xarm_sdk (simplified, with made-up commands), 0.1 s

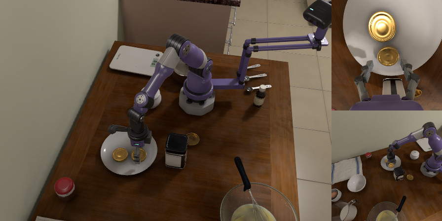R 274 -226 38, 1 0 -100, -99 17 -1, 66. Camera 926 -146 1037, -65 1 -76, 2 100 0
arm.set_servo_cartesian([274.0, -226.3, 38.1, -179.7, -0.2, -99.9])
arm.set_gripper_position(679)

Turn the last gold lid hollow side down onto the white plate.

arm.set_servo_cartesian([310.1, -215.6, 52.7, -178.0, -2.3, -99.1])
arm.set_gripper_position(752)
